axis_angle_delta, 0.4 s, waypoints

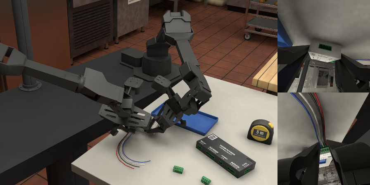R 335 10 23, -19 49 -85, -94 -34 2, 16. L 362 79 20, -65 -25 -72, 32 -95 3, 55. Camera 931 -639 634, -58 66 -48, 74 67 3

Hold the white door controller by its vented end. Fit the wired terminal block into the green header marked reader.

right position: -0.1 0.4 0.0; rotation: 0.71 -0.64 -0.31 0.1; gripper: 1.5
left position: -0.1 0.0 0.0; rotation: -0.19 -0.21 -0.96 0.2; gripper: 4.5
